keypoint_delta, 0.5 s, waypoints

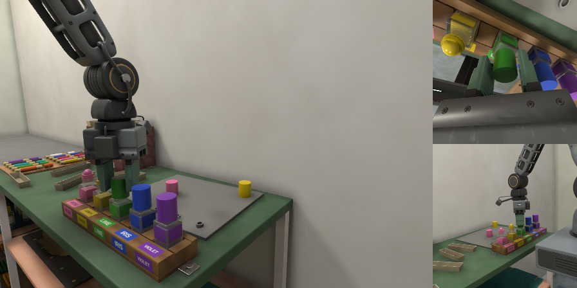R -183 151 445, 0 100 0, 100 0 -5, 37. Base. Camera 250, 0 18 98, 100 1 0

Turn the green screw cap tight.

R500500499526500451474500552 B500500500
